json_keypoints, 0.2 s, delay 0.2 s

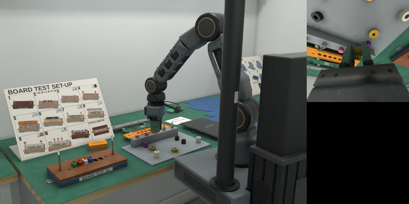R 399 143 888, 0 0 -100, -70 71 0, 21. Base. Camera -693 756 1322, 85 -47 -25, -48 -88 -1
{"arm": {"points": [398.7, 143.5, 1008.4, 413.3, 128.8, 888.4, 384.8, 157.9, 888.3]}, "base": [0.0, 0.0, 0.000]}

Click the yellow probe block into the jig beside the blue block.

{"arm": {"points": [382.8, 222.1, 1049.6, 395.2, 214.8, 929.6, 369.5, 229.9, 929.7]}, "base": [0.1, 0.0, 0.000]}
